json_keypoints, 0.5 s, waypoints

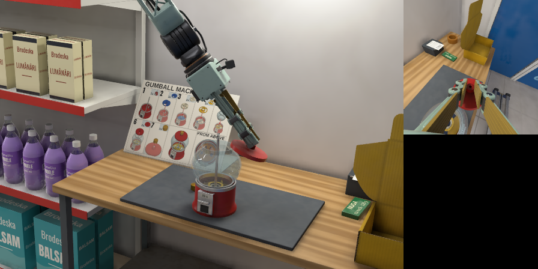R 925 586 279, 63 13 -77, 28 -96 7, 23. Camera 1446 -760 789, -42 84 -33, 89 46 4
{"arm": {"points": [849.9, 569.6, 371.4, 918.9, 606.3, 277.8, 931.1, 565.0, 280.6]}}

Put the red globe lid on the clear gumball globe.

{"arm": {"points": [720.9, 593.5, 384.3, 820.1, 615.2, 319.6, 822.6, 595.3, 319.8]}}
